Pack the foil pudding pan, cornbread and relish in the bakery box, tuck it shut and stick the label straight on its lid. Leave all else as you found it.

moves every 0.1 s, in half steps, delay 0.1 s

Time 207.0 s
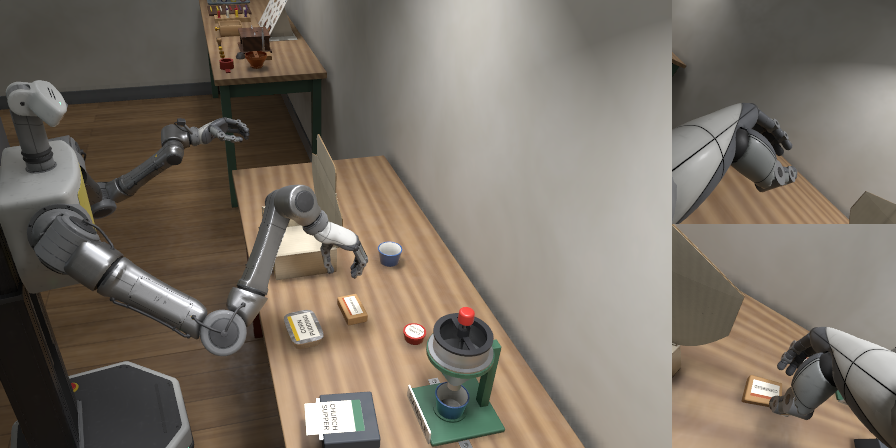C533 R505720544501600500600499501041t514522634i525579636m506579635r489580631e438730494 L421703705591515462459524412025t515470634i525429635m507428636r489428631e298755680

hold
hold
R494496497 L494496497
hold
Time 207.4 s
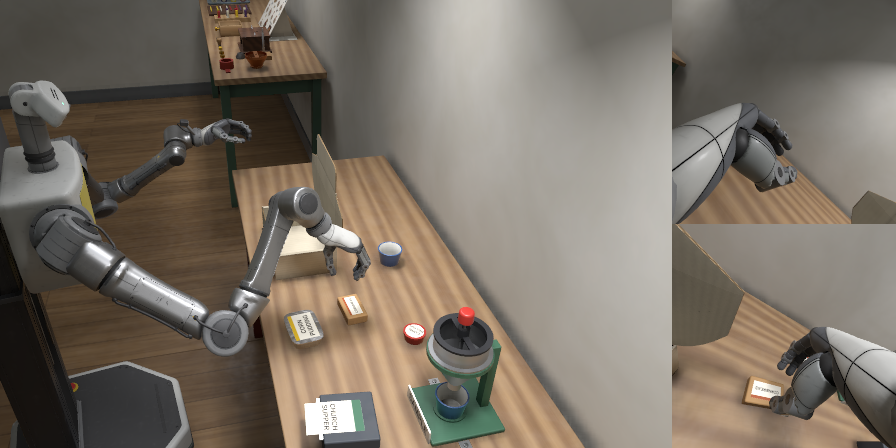C533 R507722544500600500600500501041t514522634i525579636m506579635r489580631e437730494 L424705705591516461459523412025t515470634i525429635m507428636r489428631e298755680

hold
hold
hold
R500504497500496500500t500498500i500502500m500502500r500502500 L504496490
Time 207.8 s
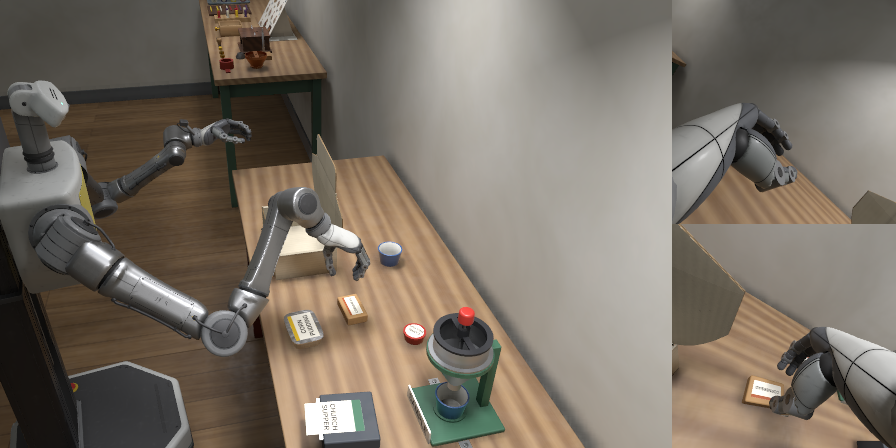C533 R507722544500600500600500501041t514522634i525579636m506579635r489580631e437730494 L424705705591516461459523412025t515470634i525429635m507428636r489428631e299755680

R504514496500490500500t499495500i500505500m500505500r500505500 L514496478
R511530491500480500500t499492500i500508500m500508500r500508500 L529498459
R516544488500472500500t498490500i500510500m500510500r500510500 L541498443
R518550486501470499500t498489499i500511500m500511500r500511500 L554498428
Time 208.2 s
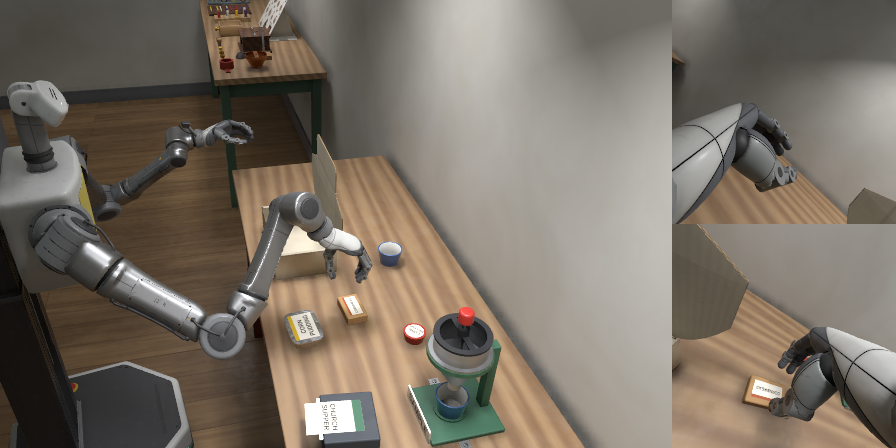C533 R508726544500600500600500509050t513518635i525584636m506584635r489584631e436731492 L427705701591516461459523412025t515470634i525429635m507428636r489428631e303758678

R516548485503470500500 L561498420
R512536489503476500500 L562498419500498500500
R507522493501486499500 L559496419e582522442
R503508497 L554498425
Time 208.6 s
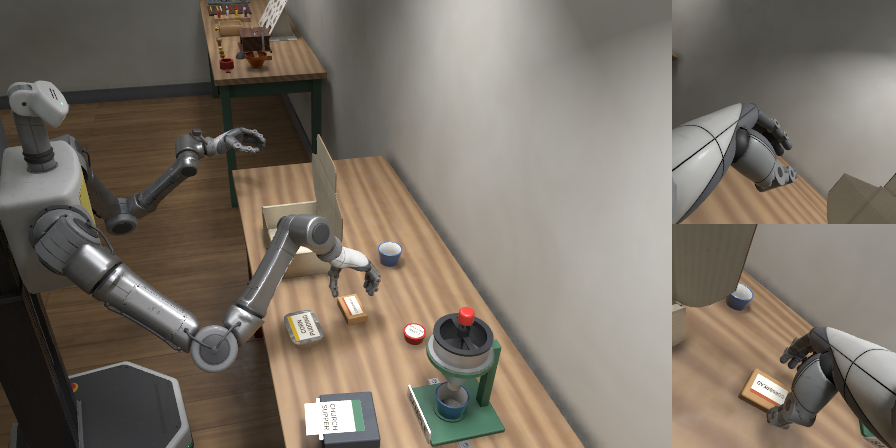C533 R512736541500600500596500529071t512507634i525595636m507595635r489595631e433734486 L440705685591516462459523412025t515470634i525429635m507428636r489428631e321764666

R499500499500498500500 L546498437
L534498456
L520498472
L506500487
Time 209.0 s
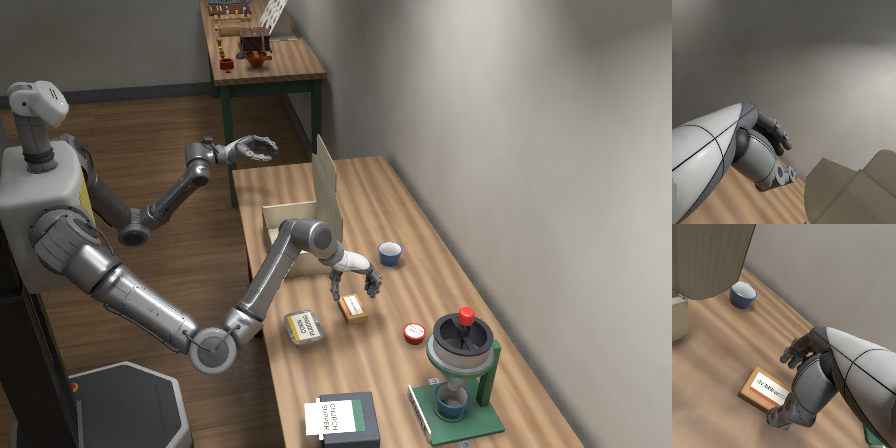C533 R513737541500600500595500532072t511507634i525595636m507595635r489595631e432734485 L450705672591516463460523411025t515470634i525429635m507428636r489428631e334767656

hold
hold
hold
R497506500
R499514499t501504500i500499500m500498500r500499500
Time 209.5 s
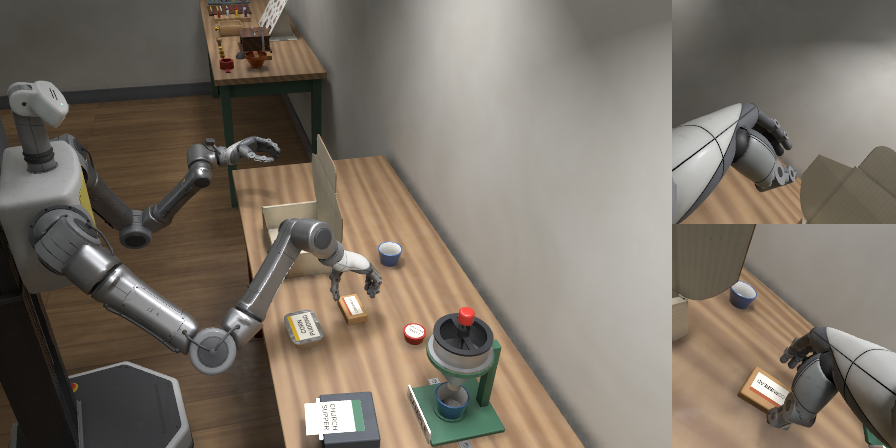C533 R513737541500600500595500532072t511507634i525595636m507595635r489595631e432734485 L451705670591516462460523412025t515470634i525429635m507428636r489428631e335767655

R499526499500502500500t501507500i500496500m500495500r500495500
R499536499t502510501i500492500m500491500r500492500
R497540500t502511501i500490500m500490500r500489500
R497538500t501509500i500489500m500489500r500489500
